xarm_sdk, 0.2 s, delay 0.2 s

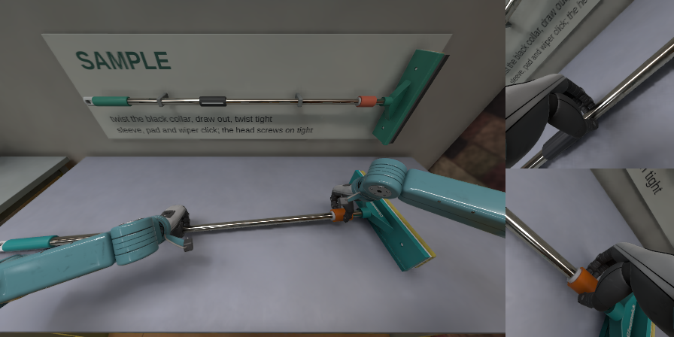R 483 -285 59, -24 -10 -97, 97 5 -24, 32, tips 9 24 124, 20 71 125, 4 72 125. L 439 216 38, 8 0 -100, -99 -10 -8, 13, tips 9 -35 123, 20 -62 126, 4 -64 125. Base. Head 0 41. Camera 167 0 533, 75 0 -66, 0 -100 0
right.set_servo_cartesian([483.1, -285.1, 59.0, -165.9, 4.9, 94.3])
right.set_gripper_position(284)
right.move_thumb(9.4, 24.1, 123.6)
right.move_index(20.3, 70.5, 125.2)
right.move_middle(4.0, 71.8, 124.9)
left.set_servo_cartesian([438.5, 215.5, 38.1, -175.2, -0.7, -84.1])
left.set_gripper_position(119)
left.move_thumb(8.5, -34.6, 122.9)
left.move_index(20.5, -62.3, 125.5)
left.move_middle(4.0, -63.5, 125.1)
base.move(0.0, 0.0, 0.0)
head.move(0.1, 41.3)

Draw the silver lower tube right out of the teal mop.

right.set_servo_cartesian([482.0, -276.5, 58.9, -165.9, 3.8, 95.3])
right.set_gripper_position(151)
right.move_thumb(17.9, 56.7, 111.5)
right.move_index(20.3, 48.5, 117.7)
right.move_middle(4.0, 61.3, 121.4)
left.set_servo_cartesian([438.7, 207.1, 39.8, -175.0, -1.8, -85.1])
left.set_gripper_position(2)
left.move_thumb(18.5, -64.0, 109.7)
left.move_index(19.7, -40.0, 116.1)
left.move_middle(4.2, -51.2, 119.8)
base.move(0.0, 0.1, 0.0)
